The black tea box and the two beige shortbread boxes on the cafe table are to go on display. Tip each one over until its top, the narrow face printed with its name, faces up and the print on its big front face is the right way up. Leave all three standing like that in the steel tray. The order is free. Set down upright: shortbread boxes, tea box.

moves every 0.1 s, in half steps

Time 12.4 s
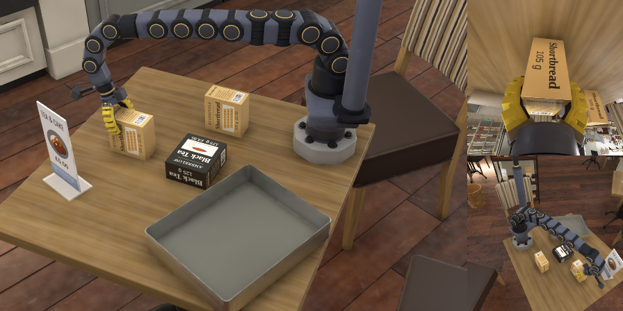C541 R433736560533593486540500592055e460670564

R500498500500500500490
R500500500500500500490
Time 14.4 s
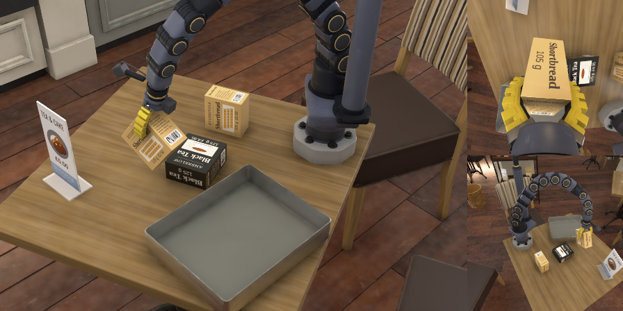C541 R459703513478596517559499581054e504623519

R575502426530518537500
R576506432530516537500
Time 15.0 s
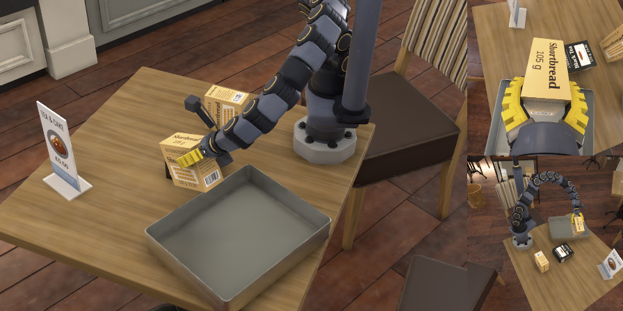C541 R484706492448567553571499571054e540642490

R570544453532504531500e529582444
R563556459527504527500e515590446
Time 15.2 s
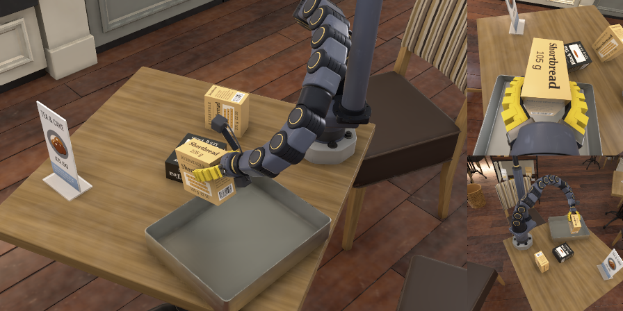C541 R492711487441553561572499570054e543651484

R547568470520504523500e503592452
R532576481515502516500e494590461
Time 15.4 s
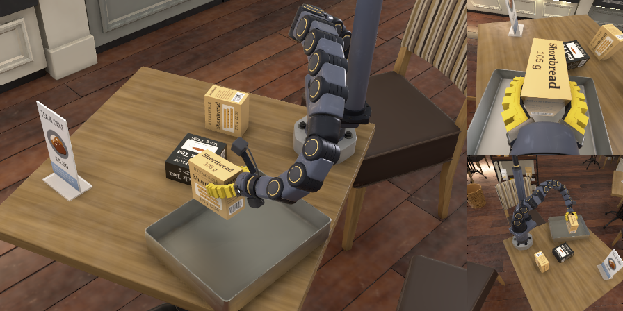C541 R498718483438542566573500569054e544661478

R518570489508500509500e494574471
R508554496505500504500e496550479
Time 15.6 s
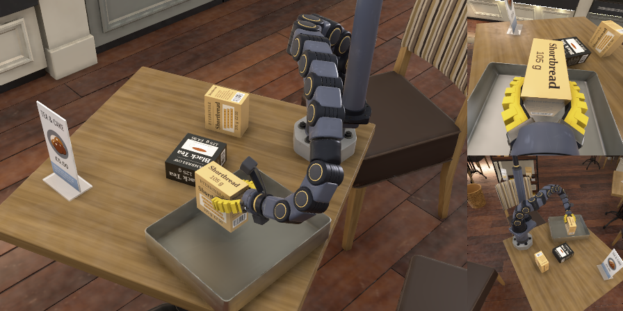C541 R500726482436537568573500569054e543669475

R501532498e498526486
R500514500
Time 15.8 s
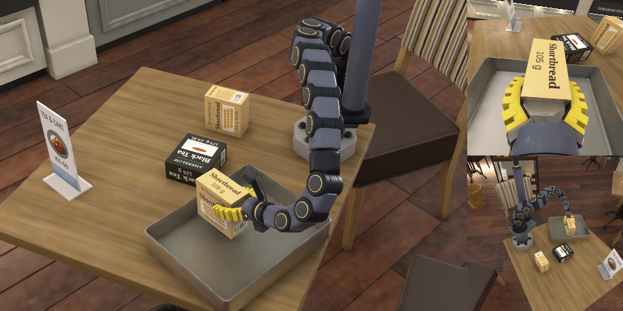C541 R500729482436536568573500569054e543673473

hold
hold
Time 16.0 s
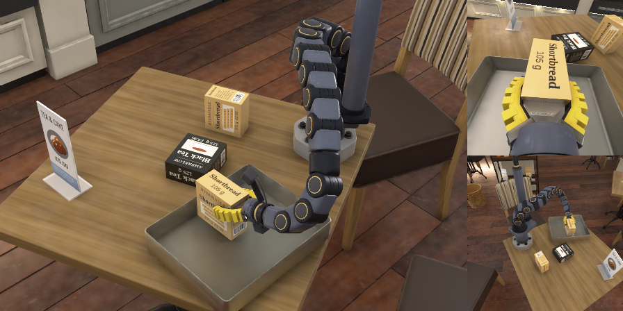C541 R500730482436536568573500569054e543673473

R499512502
R498524503
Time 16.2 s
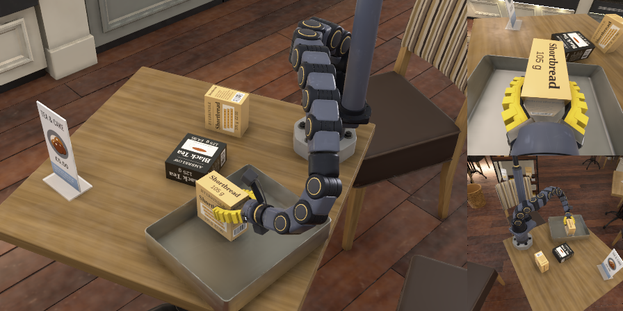C541 R500732482436536568573500569054e543673473

R499528504
R499524502
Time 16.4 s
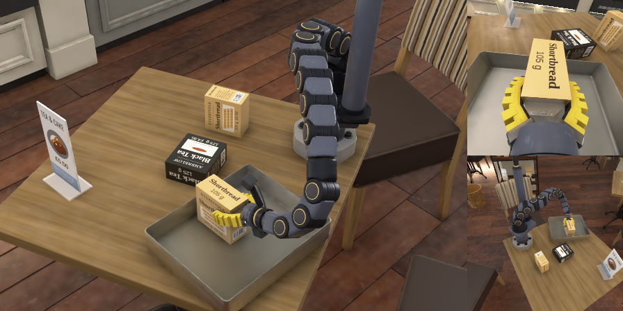C541 R500735482436536568573500569054e542676473

R499518502
R499514502
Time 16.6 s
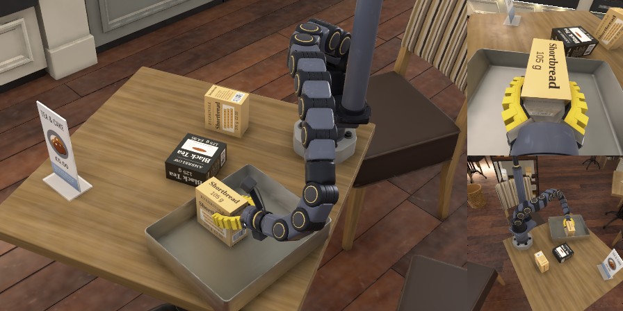C541 R500736482436536568573500569054e541678473

R500508500
hold
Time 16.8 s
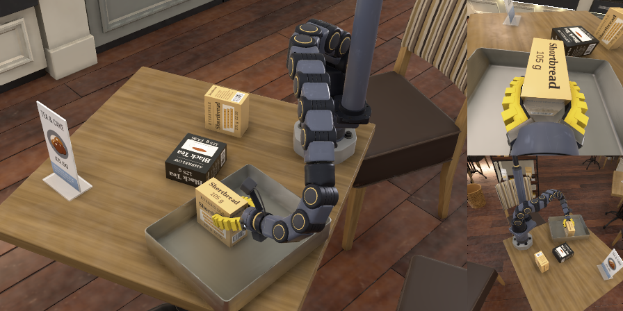C541 R500737482436536568573500569054e541679473

hold
hold
R500502500500500500527
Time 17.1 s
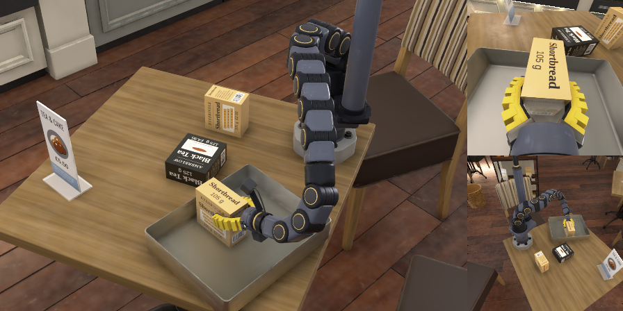C541 R500737482436536568573500569054e541679473

hold
hold
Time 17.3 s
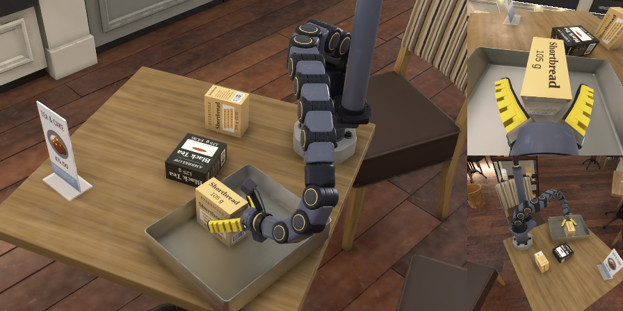C541 R500737482436535568573500569086e541680473

hold
hold
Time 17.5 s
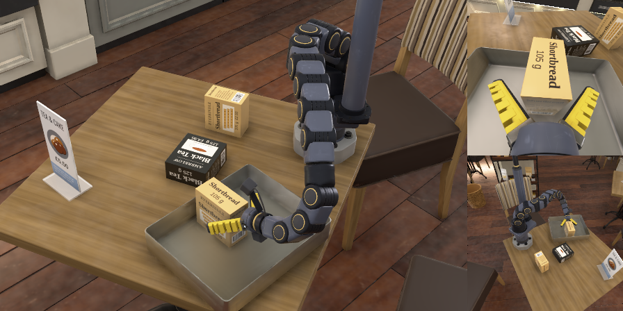C541 R500737482436536568573500569088e541679473

hold
R497476500498500499500
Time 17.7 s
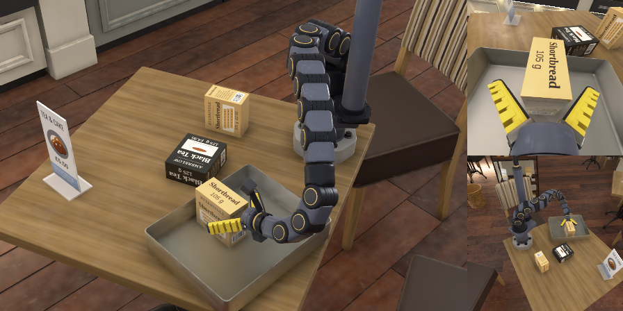C541 R500737482436536568573500569088e541679473

R492452504497500498500
R476430512493498492500
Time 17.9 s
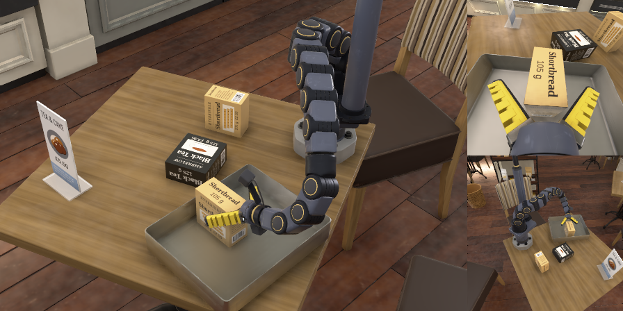C541 R499731483436538567572500569088e542674474

R459420522487496488500
R435424534478494479500
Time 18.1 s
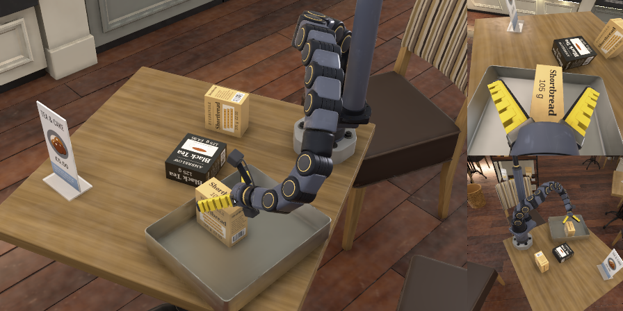C541 R493722486437546563571500570088e542663476

R417436545471492471500
R407452555468492466500
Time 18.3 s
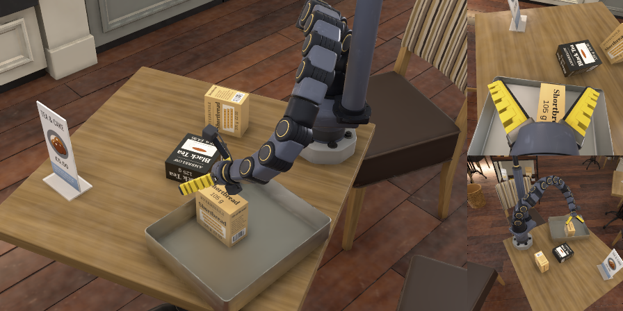C541 R484716491442559556569500572088e537651482

R405466561465490464500
R404474568464490461500e379410599
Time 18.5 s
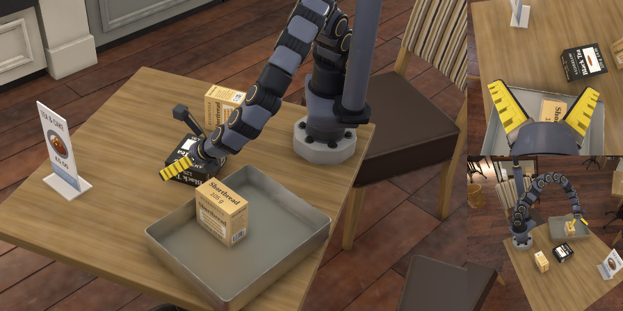C541 R473712499450574545567500575088e528640490

R407480575465490459500e365422621
R415488581467490461500e370444635
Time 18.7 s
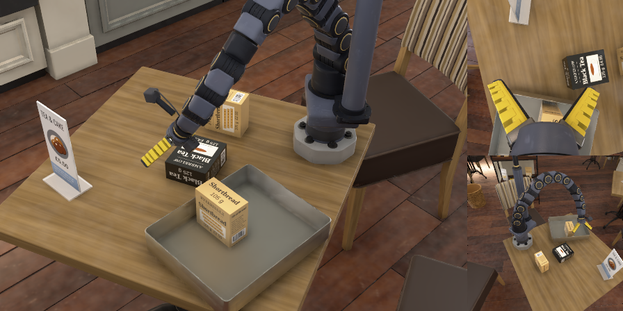C541 R463711507461586533564500577088e513632502

R422490589467490461500e383462644
R434494595468490459500e399480646
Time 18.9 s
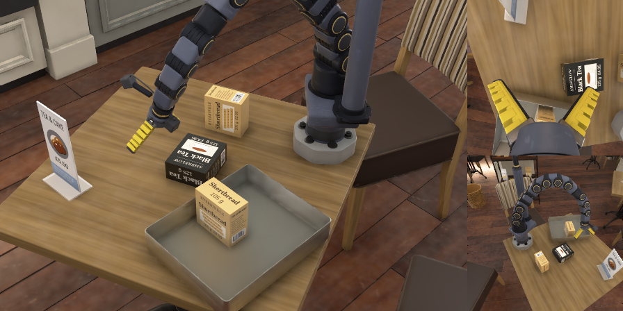C541 R456710516474594521562500579088e500627518

R446496599469488457500e411494646
R465498604469488457500
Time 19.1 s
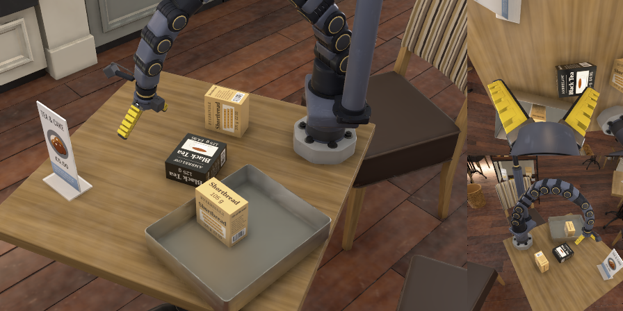C541 R451710527489599508558499581088e491627534

R484502608471488456500
R505506611471488456500
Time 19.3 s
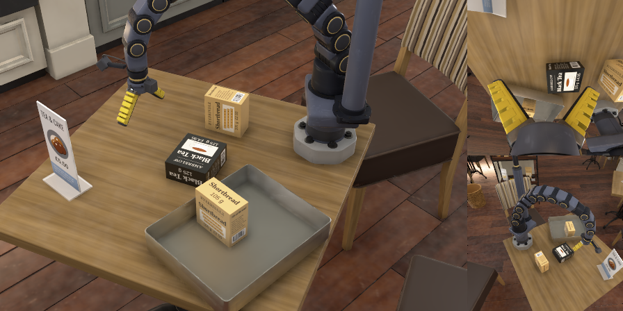C541 R450710539505600496555500584088e484629549

R523510610473490455500
R540512607473490455500
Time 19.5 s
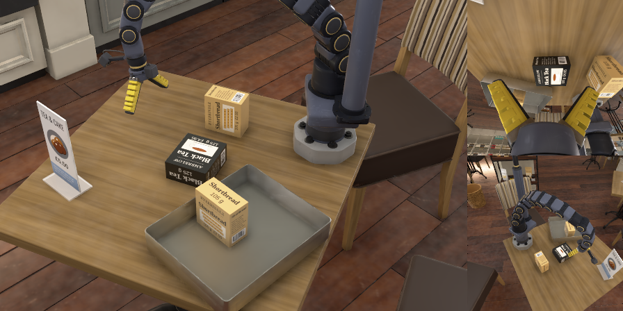C541 R453711550522597486552500585088e481633562

R554514605476488455500
R566514602476488455500
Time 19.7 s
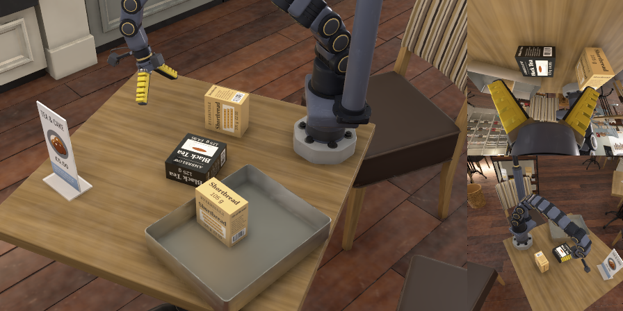C541 R459712562538590478549501587088e479638571

R574516595478490456500
R580522587481490456500
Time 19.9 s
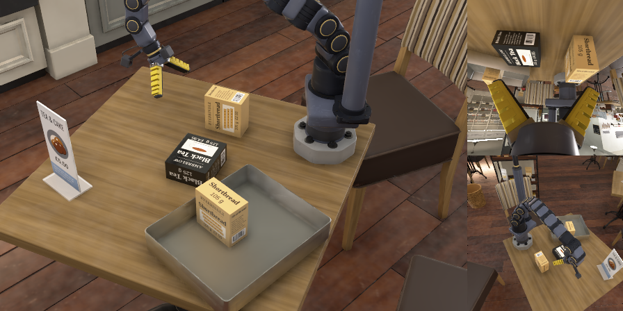C541 R468714572552581472546501589088e478642578

R581524582481490458500e482542564
R575528570485490464500e482538564
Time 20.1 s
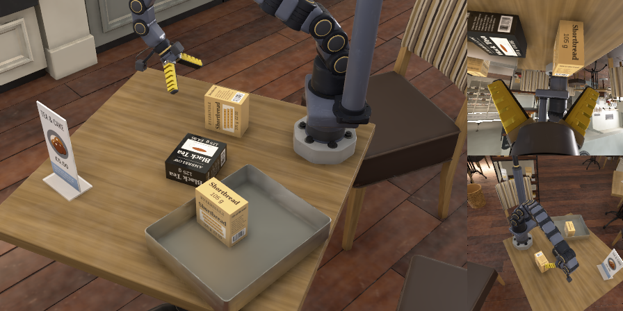C541 R476717580564570469543501590088e477647585

R568530556488492469500e489538552
R552534534493494480500
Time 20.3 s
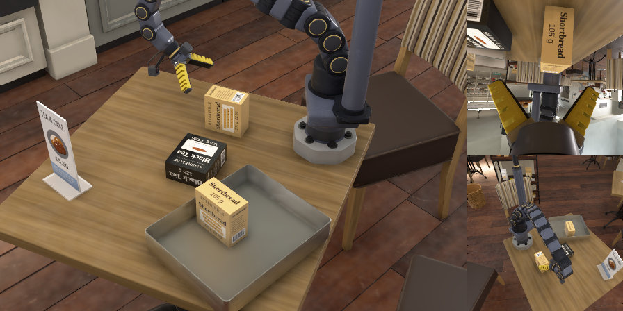C541 R483720585572561467541500591088e475651591

R534530518496498489500
R514518508
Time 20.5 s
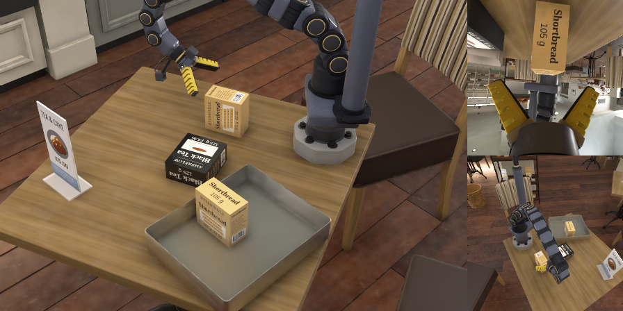C541 R486723587574559467541500591088e475655593

R503506502
hold
hold
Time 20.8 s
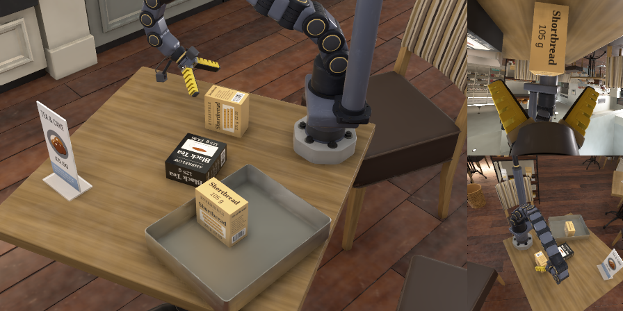C541 R486723587574559467541500591088e475655594

R508520496
R515540494
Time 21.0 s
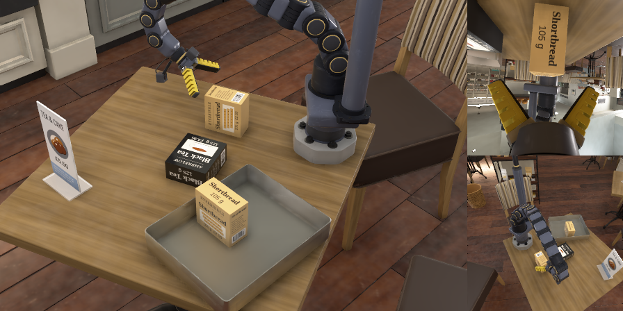C541 R486725587574559467541500591088e475656594

R518548493
R518550493
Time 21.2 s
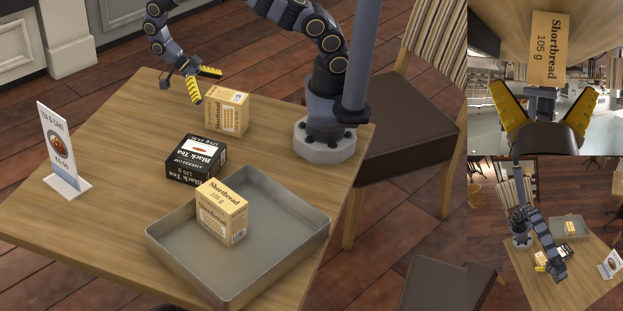C541 R488730586574559467540500591088e475660594

R516542495
R511528496500500500500
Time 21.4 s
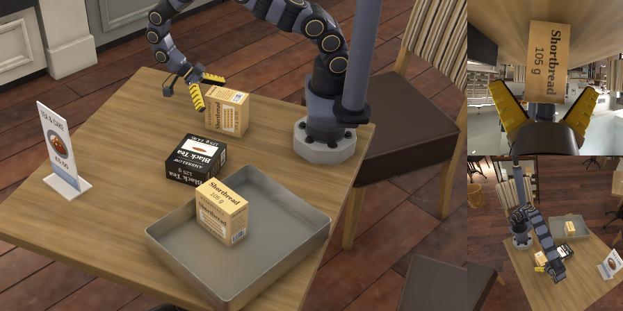C541 R490735585574559467540500591088e475663594

R504514498
hold
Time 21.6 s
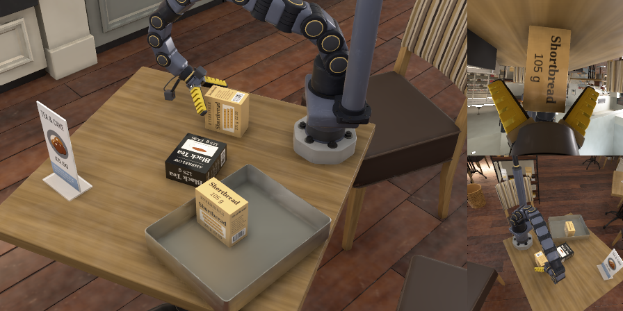C541 R491737585574559467540500591088e475665594

R500500500
hold
R500500500500500500460
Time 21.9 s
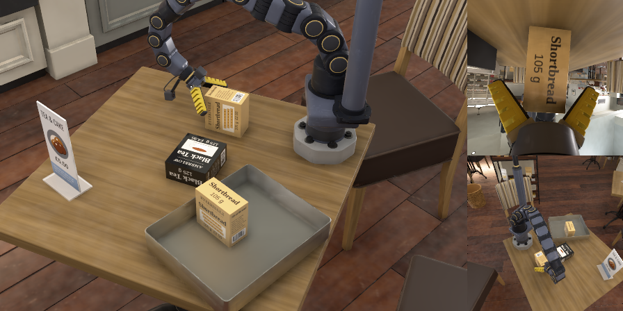C541 R491737585574559467540500591088e475665594

R500500500500500500460
R500500500500500500460
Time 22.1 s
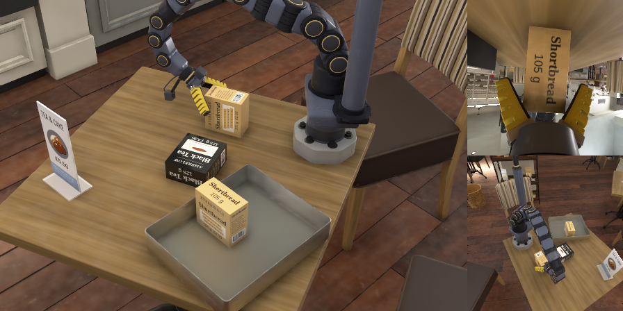C541 R491737585574559467540500591071e475665594

R500500500500500500460
R500500500500500500490
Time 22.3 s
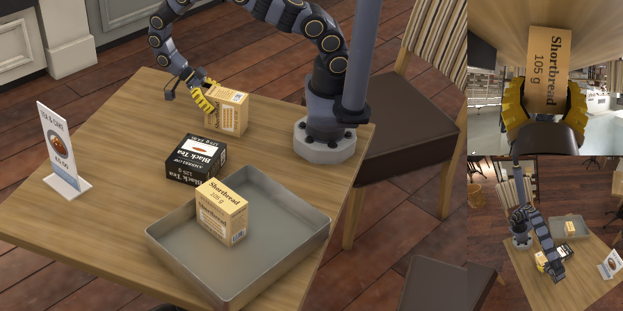C541 R491737585574559467540500591055e475665594

R500500500500500500490
R500500500500500500490
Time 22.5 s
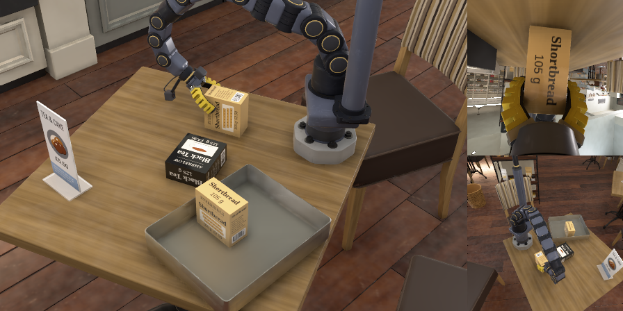C541 R491737585574559467540500591056e475665594

R500500500500500500490
hold
hold
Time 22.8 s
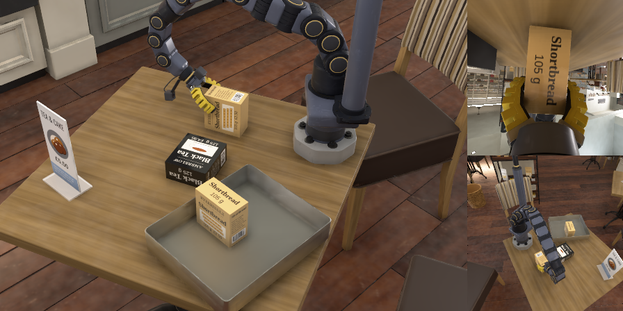C541 R491737585574559467540500591054e475665594

hold
hold
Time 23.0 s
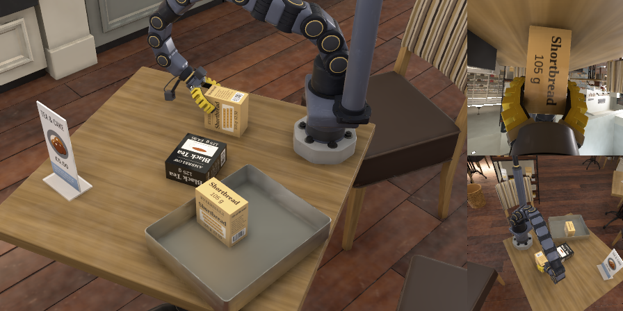C541 R491737585574559467540500591054e475665594

R498478499
R496452495502500504500
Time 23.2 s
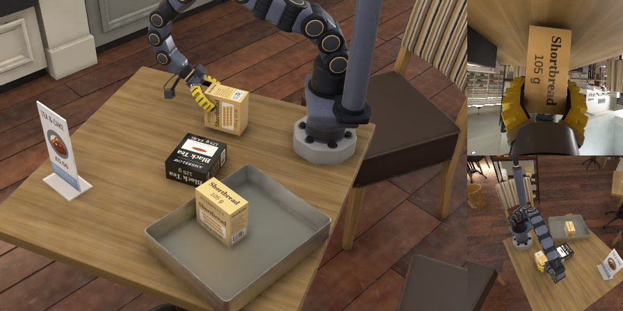C541 R491734585574559467540500591054e475663594

R489428484504502511500
R481412471508504516500
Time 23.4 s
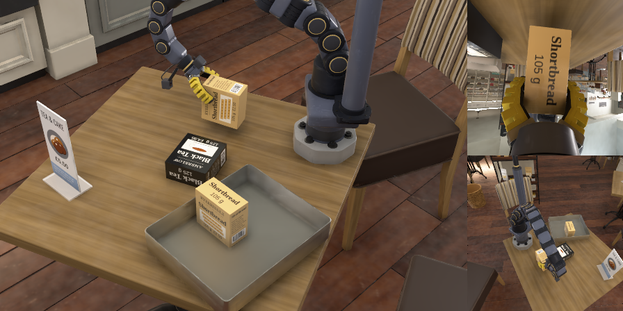C541 R489726582570564468541500591054e478655594

R471408451513506527500
R462412434517508538500
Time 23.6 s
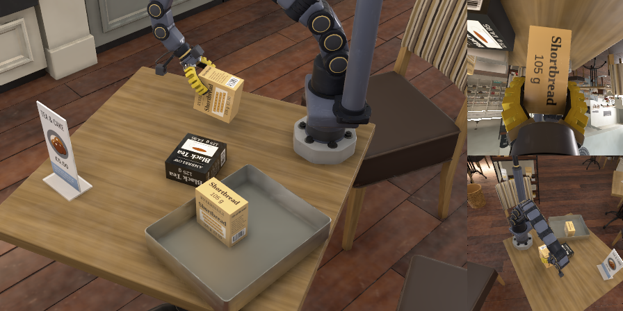C541 R486716576561573471543500590054e482643592

R458424422521510543500
R458436416522512544500
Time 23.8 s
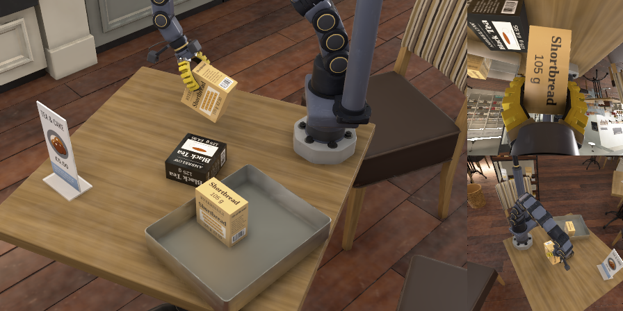C541 R481708568547585476547499588054e488632586

R457446411524512545500
R459456405524512545500
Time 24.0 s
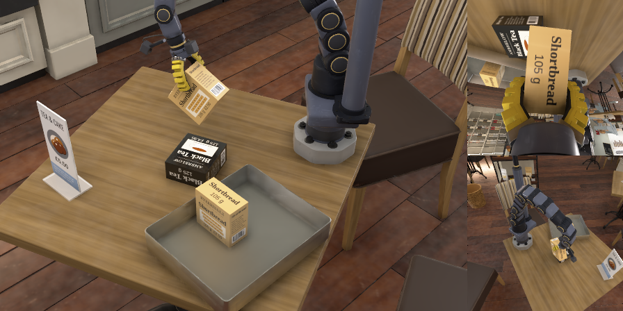C541 R477703558531593482551499586054e492623577

R462464397525512543500
R467470391526514542500
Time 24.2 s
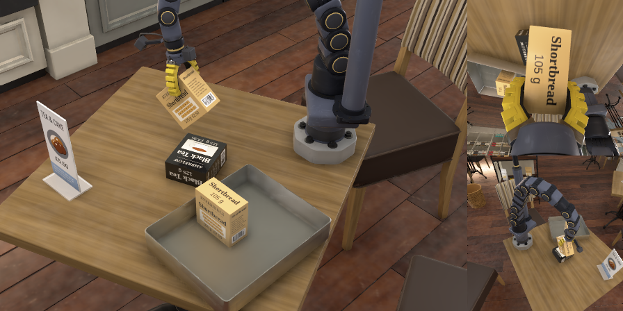C541 R473700547515598491555499584054e497617565

R473476385526514539500
R483482382524514535500
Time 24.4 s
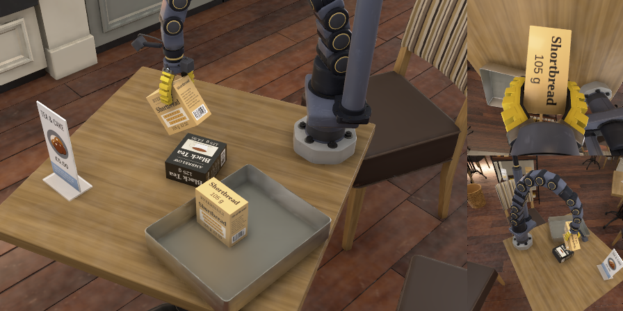C541 R470697535500600500559500581054e502613549

R492492380522512531500
R499498380521512528500
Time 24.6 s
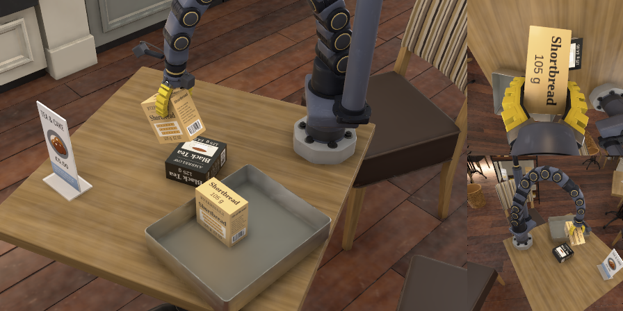C541 R470697522490599509563500578054e507614533

R508504382519510524500
R517506380517510520500
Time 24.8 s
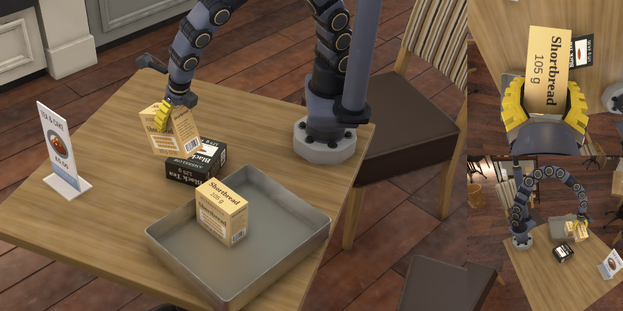C541 R471697509481597517566500575054e514617518

R524512383516510519500
R527516383516508519500
